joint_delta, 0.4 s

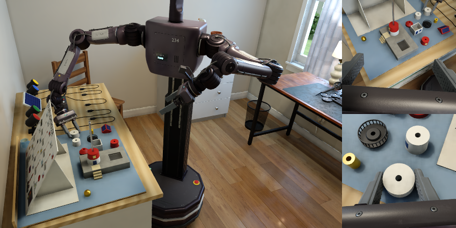R joints 69 74 -121 72 -16 47 -146, 422 -416 30, 21 66 -72, 95 -31 0, 48. L joints 68 66 -55 112 -62 23 -118, 491 127 364, 17 -75 -64, -98 -19 -4, 110. Torso joints 811. Base. Camera 1403 462 879, -82 -28 -50, -35 94 5

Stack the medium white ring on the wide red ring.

R556535493541439491477490 L500501500501501500500500 B500500500
